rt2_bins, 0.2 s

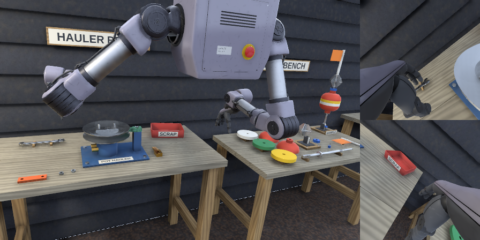R 330 -290 143, 0 0 -100, 100 0 0, 96, tips 15 -12 123, 26 105 124, 5 106 125, -16 106 122, -40 102 103. L 484 502 208, 0 0 -100, -100 2 0, 56, tips 15 -11 124, 24 -82 125, 5 -82 125, -11 -40 66, -27 -38 60. Base. Camera -737 455 580, 87 -39 -31, -39 -92 8

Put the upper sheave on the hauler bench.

0 128 128 128 128 128 128 0 128 128 128 128 128 128 128 128 128 128 128 128 128 128 128 136 91 129 128 128 128 106 128 128 128 128 128 128 128 128 128 128 128 128 128 128 128 128 128 128
